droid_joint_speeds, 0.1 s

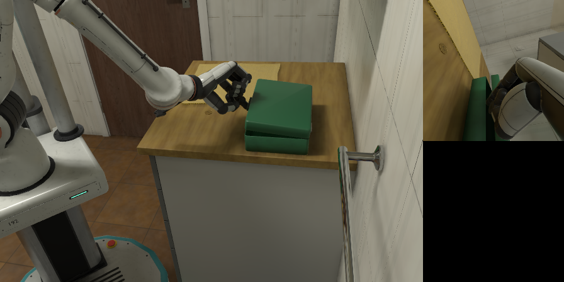R joints -64 16 128 -39 -50 1, 218 617 75, 31 65 -70, -64 68 35, 0, tips 30 63 114, 25 68 177, 9 62 105, -14 57 94, -32 55 84. Torso joints 514. Camera 995 73 620, -72 39 -57, 53 85 -9

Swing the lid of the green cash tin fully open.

[0.08, -0.14, -0.22, -0.49, 0.14, 0.42, 1.00, 0.000, 0.000, 0.000, 0.000, 0.000, 0.000, 0.000, 0.000, 0.000, 0.000, 0.000, 0.000, 0.000, 0.000, 0.000, 0.000]
